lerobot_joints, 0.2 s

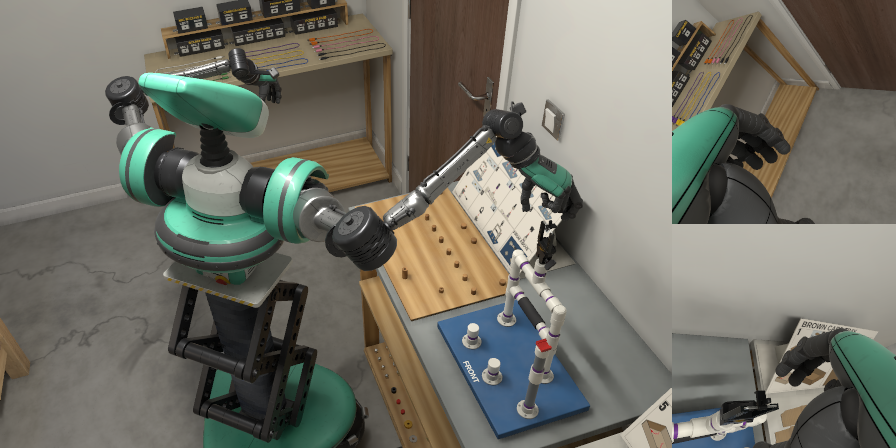R joints 69 136 -44 88 82 -91 42, 108 -736 472, 0 -1 -100, 8 -100 1, 60, tips 15 9 125, 23 85 126, 6 84 126, -10 39 67, -21 39 60. L joints 109 52 -90 109 70 -77 59, 534 156 308, 0 0 -100, -100 1 0, 60, tips 15 -9 124, 21 -84 125, 4 -84 125, -13 -85 122, -28 -87 109. Torso joints 285. Base. Camera -902 -783 1298, 66 35 -66, 41 -91 -7
{"right_j1.pos": 69.1, "right_j2.pos": 135.7, "right_j3.pos": -43.8, "right_j4.pos": 87.8, "right_j5.pos": 81.5, "right_j6.pos": -90.7, "right_j7.pos": 42.5, "right_grip.pos": 63, "right_thumb_x.pos": 15.4, "right_thumb_y.pos": 9.1, "right_thumb_z.pos": 124.7, "right_index_x.pos": 23.5, "right_index_y.pos": 84.9, "right_index_z.pos": 125.7, "right_middle_x.pos": 5.9, "right_middle_y.pos": 84.0, "right_middle_z.pos": 125.6, "right_ring_x.pos": -9.5, "right_ring_y.pos": 39.3, "right_ring_z.pos": 66.9, "right_little_x.pos": -21.0, "right_little_y.pos": 39.1, "right_little_z.pos": 59.6, "left_j1.pos": 108.6, "left_j2.pos": 51.8, "left_j3.pos": -90.0, "left_j4.pos": 108.9, "left_j5.pos": 70.4, "left_j6.pos": -77.3, "left_j7.pos": 59.0, "left_grip.pos": 63, "left_thumb_x.pos": 15.2, "left_thumb_y.pos": -8.8, "left_thumb_z.pos": 124.1, "left_index_x.pos": 20.8, "left_index_y.pos": -84.3, "left_index_z.pos": 125.3, "left_middle_x.pos": 3.9, "left_middle_y.pos": -84.1, "left_middle_z.pos": 125.3, "left_ring_x.pos": -12.8, "left_ring_y.pos": -84.9, "left_ring_z.pos": 121.7, "left_little_x.pos": -28.0, "left_little_y.pos": -87.0, "left_little_z.pos": 109.0, "t1.pos": 285.5, "forward.pos": 0.0, "left.pos": 0.0, "turn_left.pos": 0.0}

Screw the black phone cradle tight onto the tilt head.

{"right_j1.pos": 77.0, "right_j2.pos": 139.4, "right_j3.pos": -43.1, "right_j4.pos": 96.3, "right_j5.pos": 80.5, "right_j6.pos": -96.8, "right_j7.pos": 43.4, "right_grip.pos": 63, "right_thumb_x.pos": 15.8, "right_thumb_y.pos": 9.3, "right_thumb_z.pos": 124.6, "right_index_x.pos": 23.4, "right_index_y.pos": 85.0, "right_index_z.pos": 125.7, "right_middle_x.pos": 6.0, "right_middle_y.pos": 84.2, "right_middle_z.pos": 125.6, "right_ring_x.pos": -9.9, "right_ring_y.pos": 39.8, "right_ring_z.pos": 66.2, "right_little_x.pos": -20.8, "right_little_y.pos": 39.2, "right_little_z.pos": 59.3, "left_j1.pos": 108.5, "left_j2.pos": 51.9, "left_j3.pos": -90.1, "left_j4.pos": 109.0, "left_j5.pos": 70.4, "left_j6.pos": -77.3, "left_j7.pos": 59.1, "left_grip.pos": 63, "left_thumb_x.pos": 15.3, "left_thumb_y.pos": -8.8, "left_thumb_z.pos": 124.1, "left_index_x.pos": 20.5, "left_index_y.pos": -84.4, "left_index_z.pos": 125.3, "left_middle_x.pos": 3.7, "left_middle_y.pos": -84.6, "left_middle_z.pos": 125.3, "left_ring_x.pos": -12.8, "left_ring_y.pos": -85.1, "left_ring_z.pos": 121.7, "left_little_x.pos": -28.0, "left_little_y.pos": -86.5, "left_little_z.pos": 109.1, "t1.pos": 286.0, "forward.pos": 0.0, "left.pos": -0.1, "turn_left.pos": 0.0}
